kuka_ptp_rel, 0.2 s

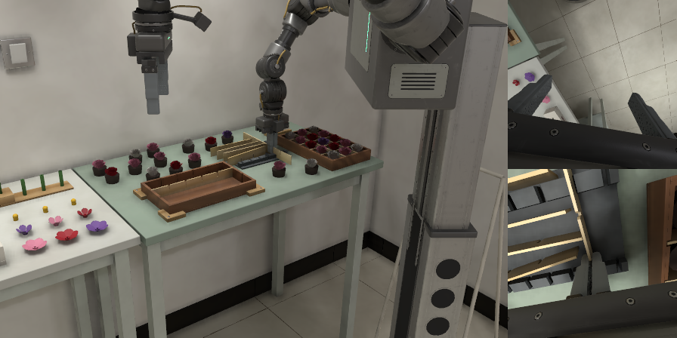R joints 67 71 -123 101 -36 -16 -10, 302 -514 28, -1 0 -100, -82 -57 0, 2. L joints 129 30 -129 93 -72 32 147, 555 304 453, 0 0 -100, 0 100 0, 110. Torso joints 937. Base. Camera 400 1273 738, -2 -91 -40, -100 2 1

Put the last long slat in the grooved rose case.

R: PTP_REL {A1 0.47, A2 0.38, A3 0.11, A4 0.54, A5 -0.60, A6 -0.10, A7 0.11}
R: GRIP(0.2)
